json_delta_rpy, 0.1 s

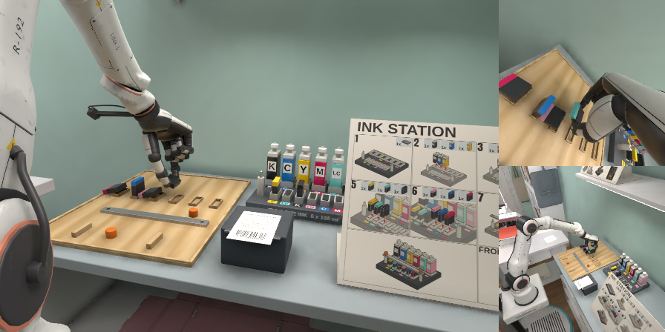R 702 158 62, 0 -21 -98, 100 5 -1, 23, tips 22 35 176, 22 95 178, 9 64 90, -15 60 80, -31 60 72. Base. Camera -72 -251 347, 93 23 -28, 24 -97 2

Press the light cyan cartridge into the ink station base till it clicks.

{"arm": {"position": {"x": 3.9, "y": 0.3, "z": -0.5}, "rotation": {"roll": 4.2, "pitch": 0.2, "yaw": -0.4}, "grip": 0.06}}
